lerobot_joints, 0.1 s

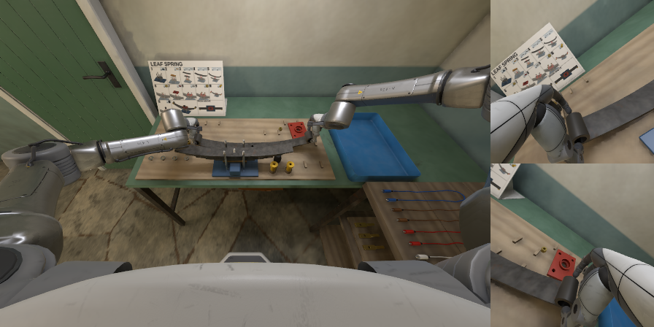R joints 83 63 -107 88 -126 35 -105, 692 -315 121, 2 0 -100, 100 -7 2, 39, tips 13 13 129, 16 89 130, 7 47 80, -11 44 71. L joints 50 52 -72 97 29 -55 73, 712 244 84, 2 0 -100, -100 0 -2, 39, tips 13 -13 129, 16 -89 129, 7 -47 80, -11 -43 71. Torso joints 802. Base. Head 0 55. Camera 129 0 690, 57 0 -82, 0 -100 0
{"right_j1.pos": 83.1, "right_j2.pos": 62.5, "right_j3.pos": -107.0, "right_j4.pos": 87.8, "right_j5.pos": -125.7, "right_j6.pos": 34.8, "right_j7.pos": -105.0, "right_grip.pos": 38, "right_thumb_x.pos": 12.8, "right_thumb_y.pos": 12.5, "right_thumb_z.pos": 128.6, "right_index_x.pos": 16.2, "right_index_y.pos": 89.0, "right_index_z.pos": 129.8, "right_middle_x.pos": 6.7, "right_middle_y.pos": 47.4, "right_middle_z.pos": 79.8, "right_ring_x.pos": -10.7, "right_ring_y.pos": 43.8, "right_ring_z.pos": 71.5, "left_j1.pos": 50.0, "left_j2.pos": 52.2, "left_j3.pos": -72.0, "left_j4.pos": 96.9, "left_j5.pos": 28.5, "left_j6.pos": -55.3, "left_j7.pos": 73.4, "left_grip.pos": 38, "left_thumb_x.pos": 12.8, "left_thumb_y.pos": -12.5, "left_thumb_z.pos": 128.9, "left_index_x.pos": 16.4, "left_index_y.pos": -89.2, "left_index_z.pos": 129.5, "left_middle_x.pos": 6.7, "left_middle_y.pos": -47.2, "left_middle_z.pos": 80.1, "left_ring_x.pos": -10.7, "left_ring_y.pos": -43.5, "left_ring_z.pos": 70.9, "t1.pos": 802.4, "forward.pos": 0.0, "left.pos": 0.0, "turn_left.pos": 0.0, "pan.pos": -0.1, "tilt.pos": 54.9}

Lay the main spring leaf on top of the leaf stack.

{"right_j1.pos": 82.6, "right_j2.pos": 62.2, "right_j3.pos": -106.9, "right_j4.pos": 87.2, "right_j5.pos": -126.2, "right_j6.pos": 34.5, "right_j7.pos": -104.8, "right_grip.pos": 38, "right_thumb_x.pos": 13.4, "right_thumb_y.pos": 12.4, "right_thumb_z.pos": 128.4, "right_index_x.pos": 16.2, "right_index_y.pos": 88.8, "right_index_z.pos": 129.8, "right_middle_x.pos": 6.7, "right_middle_y.pos": 47.3, "right_middle_z.pos": 79.1, "right_ring_x.pos": -10.7, "right_ring_y.pos": 43.8, "right_ring_z.pos": 71.5, "left_j1.pos": 49.7, "left_j2.pos": 51.8, "left_j3.pos": -72.1, "left_j4.pos": 96.2, "left_j5.pos": 28.1, "left_j6.pos": -54.9, "left_j7.pos": 73.4, "left_grip.pos": 38, "left_thumb_x.pos": 13.1, "left_thumb_y.pos": -12.6, "left_thumb_z.pos": 128.9, "left_index_x.pos": 16.4, "left_index_y.pos": -89.4, "left_index_z.pos": 129.5, "left_middle_x.pos": 6.7, "left_middle_y.pos": -47.3, "left_middle_z.pos": 79.3, "left_ring_x.pos": -10.8, "left_ring_y.pos": -43.8, "left_ring_z.pos": 70.1, "t1.pos": 802.3, "forward.pos": 0.1, "left.pos": 0.0, "turn_left.pos": 0.0, "pan.pos": -0.1, "tilt.pos": 54.9}
